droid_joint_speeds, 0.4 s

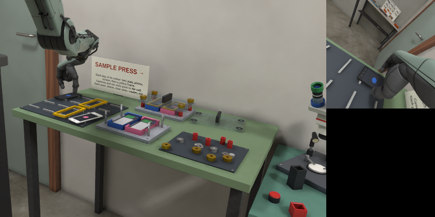R joints -15 34 54 33 -67 -70, 690 274 50, 8 -1 -100, 25 97 1, 40, tips 19 15 148, 19 96 150, 8 53 90, -14 48 79. Torso joints 736. Camera -491 -542 431, 91 27 -31, 31 -95 8

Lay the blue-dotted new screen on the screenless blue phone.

[0.00, 0.01, -0.04, 0.01, 0.02, -0.02, 0.65, 0.000, 0.000, 0.000, 0.000, 0.000, 0.000, 0.000, 0.000, 0.000, 0.000, 0.000, 0.000, 0.000]
